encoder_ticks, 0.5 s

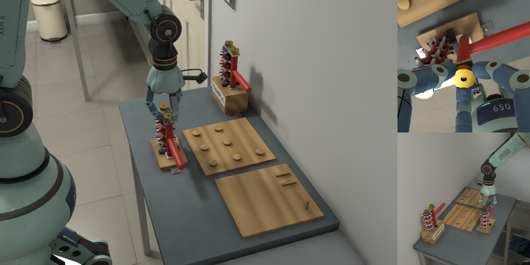R joints -3 4 126 0 42 143, 346 17 155, 1 0 -100, -76 -64 -1, 20, tips 0 -18 147, 16 10 146, -16 9 146. Torso joints 274. Base. Camera 172 -846 771, 23 76 -61, 96 -29 0
2017,2088,3487,2043,2522,3674,20,0,-18,147,16,10,146,-16,9,146,274,0,0,2048

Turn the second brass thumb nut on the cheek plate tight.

2018,2088,3486,2046,2524,3466,30,0,-23,147,19,12,146,-20,11,147,274,0,0,2048
